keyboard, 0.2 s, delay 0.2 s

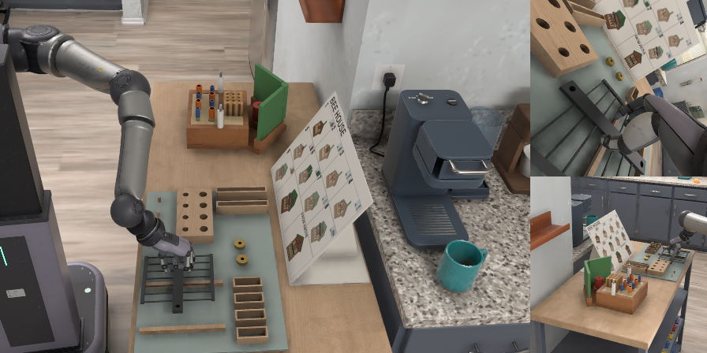R -135 1031 870, 1 99 -13, 100 0 10, 20, tips 13 17 105, 13 62 105, 5 37 63, -8 33 55. Base. Camera 1897, 4 65 76, 100 -6 0

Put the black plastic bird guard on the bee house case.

> f1 s1 x10 thumb 0 2 0 index 0 -3 0
